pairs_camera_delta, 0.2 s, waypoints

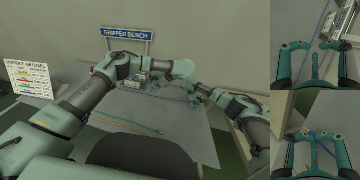R 479 107 706, 56 67 50, -79 24 56, 3, tips 0 -9 129, 9 2 133, -10 2 133. L 115 -31 596, -40 26 88, -57 -82 -2, 27, tips 0 21 132, 19 -11 133, -19 -11 133. Base. Camera 623, 0 -68 -73

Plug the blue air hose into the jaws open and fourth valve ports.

R: position x=+12 y=+29 z=-41 rotation rx=-0.3 ry=+2.4 rz=+2.7 grip=-3 thumb thumb_x=+0 thumb_y=+1 thumb_z=+0 index index_x=-10 index_y=-2 index_z=-7 middle middle_x=+10 middle_y=-2 middle_z=-7 | L: position x=+0 y=+7 z=+7 thumb thumb_x=+0 thumb_y=+0 thumb_z=+0 index index_x=+0 index_y=+0 index_z=+0 middle middle_x=-1 middle_y=+0 middle_z=+0
